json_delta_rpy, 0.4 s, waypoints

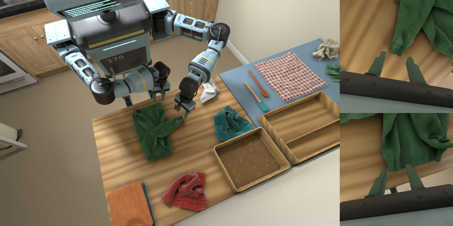R 343 102 873, 17 -26 -95, -1 -96 26, 44. L 500 194 896, 8 -17 -98, -94 -35 -1, 48. Base. Camera 888 6 1704, -45 13 -88, 37 93 -5

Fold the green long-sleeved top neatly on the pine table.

{"right": {"position": {"x": -2.4, "y": 1.1, "z": -53.4}, "rotation": {"roll": 7.2, "pitch": 0.0, "yaw": 0.0}, "grip": 0.35}, "left": {"position": {"x": -5.9, "y": -3.8, "z": -79.9}, "rotation": {"roll": 9.8, "pitch": 5.1, "yaw": -5.9}, "grip": 0.57}, "base": {"forward": 0.2, "left": 0.1, "turn_left": 0.0}}
